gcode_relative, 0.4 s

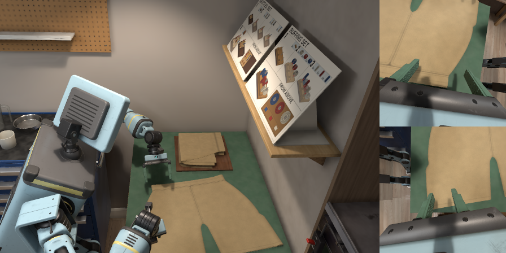R 413 -234 136, 9 41 -91, 98 13 16, 42. L 475 150 89, 5 -66 -75, -100 -5 -2, 110. Base. Camera 365 -1084 1241, 17 81 -56, 98 -18 4

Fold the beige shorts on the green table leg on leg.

T1 G91 G1 X-13.0 Y-15.6 Z-23.4 A3.6 B2.5 C-13.4 S42.0
